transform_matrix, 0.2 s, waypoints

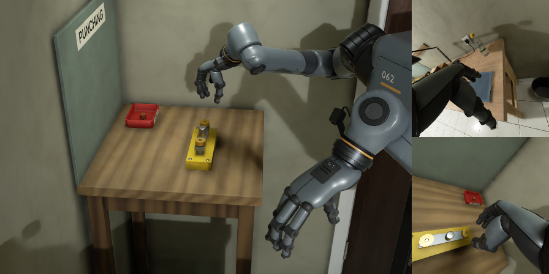R 310 -545 164, 1 0 -100, 29 -96 0, 34, tips 17 21 123, 26 72 124, 6 72 125, -13 40 67. L 483 147 254, 0 0 -100, -100 0 0, 96, tips 17 13 122, 29 -106 123, 6 -107 125, -18 -107 121. Base. Camera 931 685 822, -38 -78 -50, -90 44 0
right matrix: 0.956 0.294 0.007 0.310 0.294 -0.956 -0.002 -0.545 0.006 0.004 -1.000 0.164; gripper: 0.034; thumb: 0.017 0.021 0.123; index: 0.026 0.072 0.124; middle: 0.006 0.072 0.125; ring: -0.013 0.040 0.067
left matrix: 0.001 -1.000 -0.002 0.483 -1.000 -0.001 -0.001 0.147 0.001 0.002 -1.000 0.254; gripper: 0.096; thumb: 0.017 0.013 0.122; index: 0.029 -0.106 0.123; middle: 0.006 -0.107 0.125; ring: -0.018 -0.107 0.121
base: 0.000 0.000 0.000

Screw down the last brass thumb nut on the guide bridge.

right matrix: 0.905 0.426 0.008 0.307 0.426 -0.905 0.001 -0.540 0.008 0.002 -1.000 0.172; thumb: 0.017 0.022 0.123; index: 0.025 0.072 0.124; ring: -0.013 0.040 0.066
left matrix: 0.000 -1.000 -0.001 0.484 -1.000 0.000 0.000 0.147 0.000 0.001 -1.000 0.255
